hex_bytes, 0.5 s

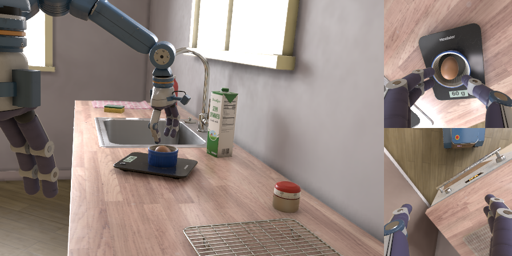R -174 162 339, 0 100 0, 23 0 97, 126, tips 0 -75 146, 12 74 147, -12 74 147. L -64 260 1109, 6 99 12, -47 13 -87, 47, tips 0 33 145, 12 -31 147, -12 -32 146. Camera 366, 2 21 98, 100 -7 0

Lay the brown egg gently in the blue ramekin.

8008008008008008000008008008008008008008008008006D890858C8077FF7FE7BF8008208008007DC8008007E1800
